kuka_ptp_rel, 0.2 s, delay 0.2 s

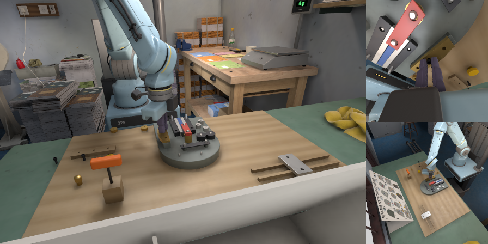R joints 11 32 32 117 -38 43 -31, 491 101 75, 0 1 -100, 85 -53 0, 8. Torso joints 506. Camera 1021 46 349, -88 19 -44, 23 97 -4

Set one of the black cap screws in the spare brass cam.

PTP_REL {A1 -4.64, A2 -0.80, A3 -6.16, A4 -0.21, A5 5.84, A6 -1.15, A7 19.29}
GRIP(0.0)
